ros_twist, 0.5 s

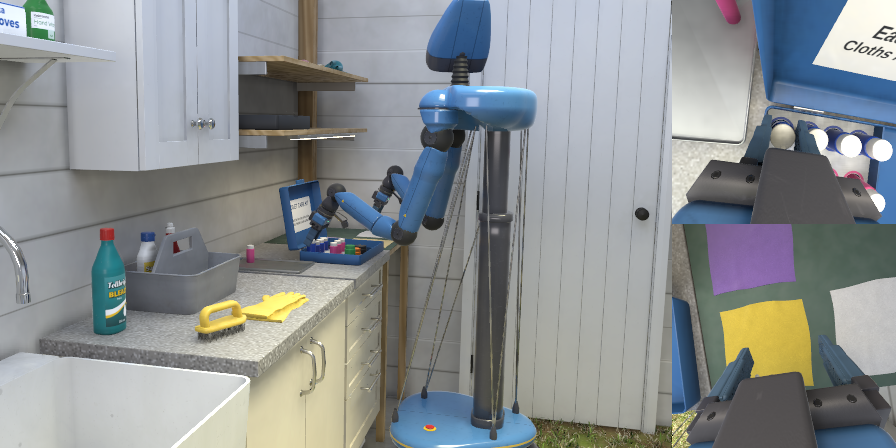R 449 -465 112, 44 0 -90, 0 -100 0, 94. L 581 82 77, 48 -2 -88, -5 -100 0, 35. Base. Camera -253 2765 538, 26 -96 -14, -96 -26 1

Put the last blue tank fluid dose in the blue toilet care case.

right_twist: {linear: {x: 0.000, y: 0.000, z: 0.000}, angular: {x: 0.00, y: 0.00, z: 0.00}}
right_gripper: {position: 0.094}
left_twist: {linear: {x: -0.001, y: -0.002, z: -0.025}, angular: {x: 0.00, y: 0.00, z: 0.00}}
left_gripper: {position: 0.029}
cmd_vel: {linear: {x: 0.000, y: 0.000}, angular: {z: 0.000}}
